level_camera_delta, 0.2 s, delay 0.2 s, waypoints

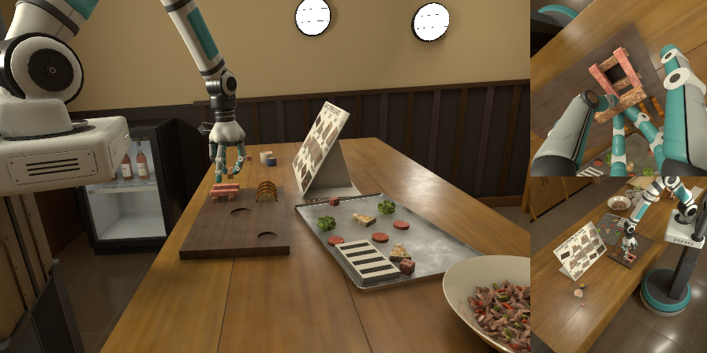R -124 281 975, 1 100 -1, 100 -1 5, 16, tips 0 -15 146, 89 -29 145, 10 13 146, -9 13 146, -89 -29 145. Base. Camera 402, -2 30 95, 100 7 0

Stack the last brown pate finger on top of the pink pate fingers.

R476520514501505501485t500508496i501500499m500494498r501494497l499500500 B500500500
